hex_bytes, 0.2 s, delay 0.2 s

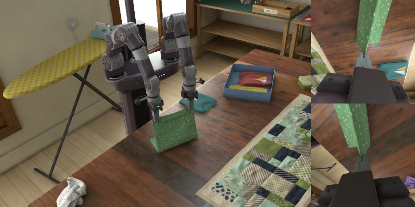R -83 1004 1330, 1 100 -1, 42 -1 -91, 2. L 108 1004 1416, 0 100 -1, -41 1 91, 2. Base. Camera 1214, -5 56 83, 100 9 0

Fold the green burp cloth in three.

802810807800800800FFF7FE7F0808800800800FFF7B0800803
